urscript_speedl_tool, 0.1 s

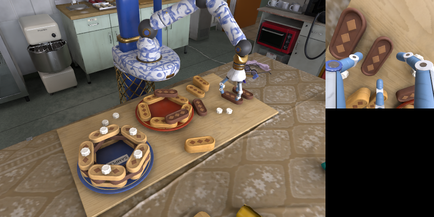R 372 646 949, -1 100 -1, -73 -1 -68, 86, tips 0 -51 147, 44 25 147, -44 25 146. Base. Camera 706, 0 62 78, 100 1 0

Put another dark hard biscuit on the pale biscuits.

speedl(in_tool([0.003, 0.001, 0.069, 0.00, 0.00, 0.00]), a=5)
rq_move(101)
set_thumb([0.000, 0.000, 0.000])
set_index([0.000, 0.000, 0.000])
set_middle([0.000, 0.000, 0.000])
set_base([0.000, 0.000, 0.00])
